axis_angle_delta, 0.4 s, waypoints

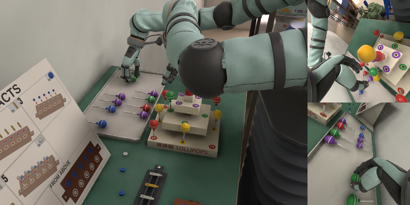R 555 -344 822, -11 -14 -98, 59 79 -17, 19, tips 12 22 104, 20 54 106, 5 54 105. L 423 -93 958, 33 23 -92, 21 93 31, 32, tips 12 -17 104, 20 -61 105, 6 -61 105. Base. Camera 403 713 1398, 6 -84 -54, -100 -8 2

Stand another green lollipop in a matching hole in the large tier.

right position: -0.2 0.5 1.6; rotation: 0.32 0.78 0.54 0.5; gripper: 0.4; thumb: 0.0 0.9 -0.2; index: 0.0 -0.2 0.0; middle: 0.0 -0.6 -0.2
left position: 1.5 -0.7 0.4; rotation: 0.42 -0.75 -0.51 17.6; thumb: 0.0 0.0 0.0; index: 0.0 0.1 0.0; middle: 0.0 0.1 0.0
base: 0.0 0.0 0.0
